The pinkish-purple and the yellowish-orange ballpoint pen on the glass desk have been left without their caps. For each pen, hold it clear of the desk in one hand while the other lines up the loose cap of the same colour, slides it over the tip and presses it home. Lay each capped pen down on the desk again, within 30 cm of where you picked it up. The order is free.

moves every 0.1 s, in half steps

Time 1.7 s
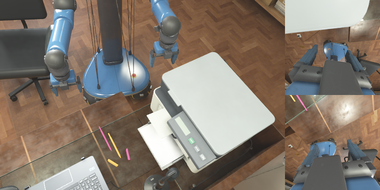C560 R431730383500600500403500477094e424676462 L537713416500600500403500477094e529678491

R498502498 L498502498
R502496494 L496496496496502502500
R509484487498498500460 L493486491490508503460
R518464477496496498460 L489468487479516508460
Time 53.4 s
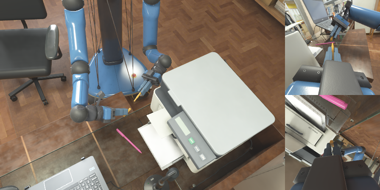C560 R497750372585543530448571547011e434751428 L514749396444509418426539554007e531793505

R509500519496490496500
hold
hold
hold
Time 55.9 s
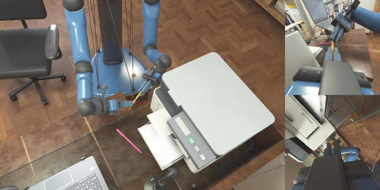C560 R503750381585541533449578536011e436757433 L514749396444509418426539555007e532793505

R500504500521510510500
hold
hold
hold
R502502500
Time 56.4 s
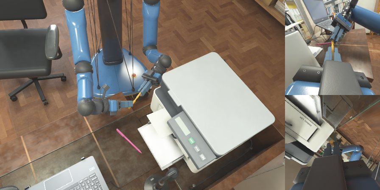C560 R503750381585541533447574543011e436758433 L514750396444509417426539554007e531793505

R506502506
R509500513
R511500515
R511500513
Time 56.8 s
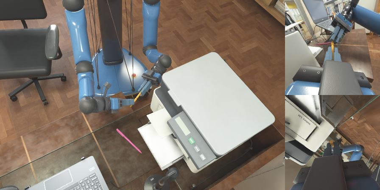C560 R505750384585541533447574543011e437759434 L514749396444509418426539554007e532793505

R509502513
R511502515 L496502496
R513500517
R513500517
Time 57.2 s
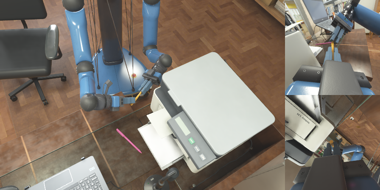C560 R506749386585542531448574543011e438761436 L515749397444509418426540555007e532793506

R513502515
hold
hold
R504504500
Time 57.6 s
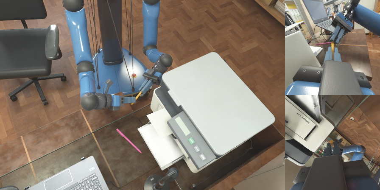C560 R506749386585542531448574543011e438762436 L515749397444509418426540555007e532793506

R497506490 L489504485500498500528
R495504492
R498504496
hold
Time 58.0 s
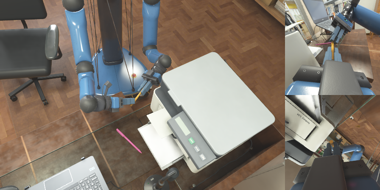C560 R505749385585542533447574543011e438760435 L514749396444509417426539554017e531793505

hold
hold
R496502496
R489504485
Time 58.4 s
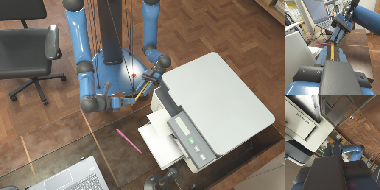C560 R505750385585541533447574543011e438760435 L514749396444509417426540554035e531793505

R482506473
R470508453
R455510436
R448510426504504502500
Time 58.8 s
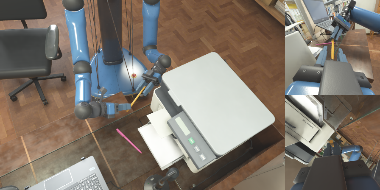C560 R499751375585541533448574543011e435753429 L514749396444509417426540554035e531793505

R444512423508510507500
R437514427515522515500
R429516428524534524500
R425516432532546531500
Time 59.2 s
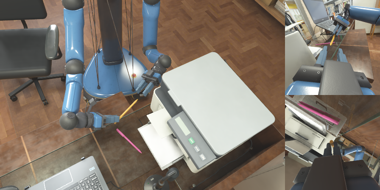C560 R485753360585547525448562559011e428741422 L514749396444509417426540554035e531793505

R421516432538554533500
R421518434540560531500
R421518434538562527500
R425522438534562523500
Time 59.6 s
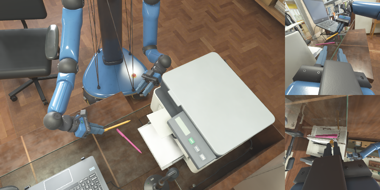C560 R468756346579562505472529592011e421737420 L514749396444509417426540554035e531793505

R430524442531558518500
R447532454521544512500
R464540469513530507500
R481540482508516505500
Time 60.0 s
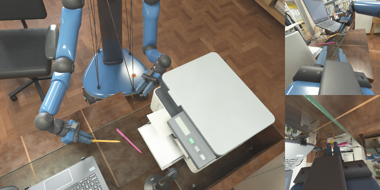C560 R456763336571570490503510599011e417736420 L514749396444509417426540554035e531793505

R495534492
R500524496
R500514498
hold
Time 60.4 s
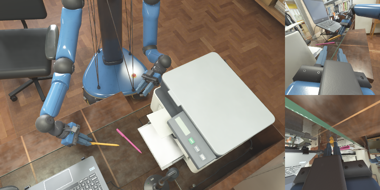C560 R455767336570570490506509599011e417737420 L514749396444509417426540554035e531793505

hold
R500504496500500500512
hold
hold
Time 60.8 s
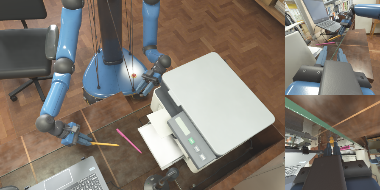C560 R455767336570571489506510599011e417737420 L514749396444509417426540554035e531793505

hold
hold
hold
R500500498
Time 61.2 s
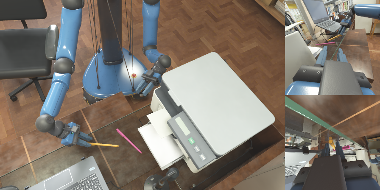C560 R455767336570570489505510599022e417737420 L514749396444509417426540554035e531793505

R500490498
R498472500500500498540 L502500500500500500534
R496454506500500498540 L504498506
R493440515498502498540 L511494517
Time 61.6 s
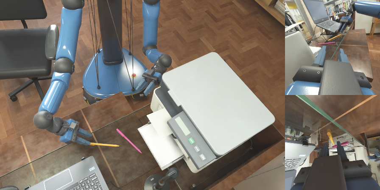C560 R455759337571570489506510599037e416737420 L515749397444509417426540554049e532793506

R494432532496504498540 L518486527
R493430544494504496526 L523482536
R490434545494504496500 L527482538
R491448539496504496500 L521484534
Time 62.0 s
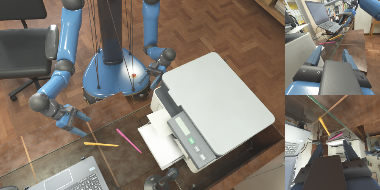C560 R453743347572568483510514598070e415745424 L520745405444508417426540554069e533793509

R494468526 L514488523
R497486512500500498500 L507494511
R498496502 L502500502
hold
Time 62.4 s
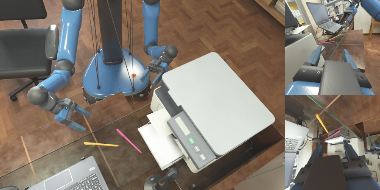C560 R453740350572567482511515598070e414747425 L522743408444508417426540554069e534794510

hold
hold
hold
hold
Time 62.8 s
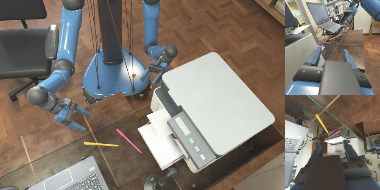C560 R453740350572567482511515598070e414747425 L522743408444508417426540554069e533794510

hold
hold
hold
hold
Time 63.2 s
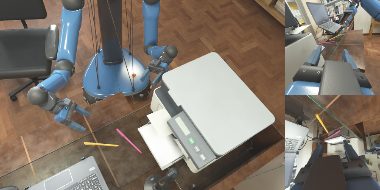C560 R453740350572567482511515598070e414747425 L522743408444508417426540554069e533794510

done
